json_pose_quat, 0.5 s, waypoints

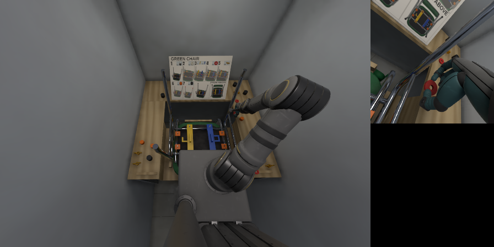R 448 -173 219, -10 1 -99, 96 -25 -10, 13, tips 14 21 91, 15 55 91, 5 37 56. Base. Head 0 62. Camera 4 158 913, 47 0 -88, 0 -100 0
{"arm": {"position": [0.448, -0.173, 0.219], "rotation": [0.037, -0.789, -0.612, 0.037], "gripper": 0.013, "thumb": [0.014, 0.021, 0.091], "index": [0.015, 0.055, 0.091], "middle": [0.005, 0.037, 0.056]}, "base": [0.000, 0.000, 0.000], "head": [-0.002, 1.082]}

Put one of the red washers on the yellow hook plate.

{"arm": {"position": [0.425, -0.034, 0.189], "rotation": [0.041, -0.754, -0.654, 0.034], "gripper": 0.000, "thumb": [0.014, 0.024, 0.090], "index": [0.016, 0.049, 0.089], "middle": [0.005, 0.038, 0.054]}}
